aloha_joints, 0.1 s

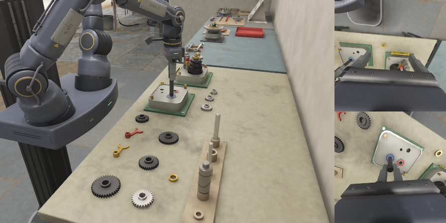R joints -41 52 7 76 -21 68 27, 422 138 982, 0 0 -100, -50 87 0, 16. L joints -5 -13 -22 113 -25 74 -11, 283 377 1068, 0 0 -100, 0 100 0, 110. Torso joints 518. Base. Camera 679 -784 1358, -25 84 -49, 96 29 0
[-0.088, -0.220, -0.379, 1.971, -0.434, 1.298, -0.185, 1.00, -0.720, 0.915, 0.120, 1.330, -0.362, 1.182, 0.469, 0.15, 0.518, 0.000, 0.000, 0.000]

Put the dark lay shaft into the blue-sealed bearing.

[-0.088, -0.220, -0.380, 1.971, -0.434, 1.298, -0.185, 1.00, -0.718, 0.922, 0.118, 1.342, -0.365, 1.163, 0.471, 0.00, 0.518, 0.000, 0.000, 0.000]
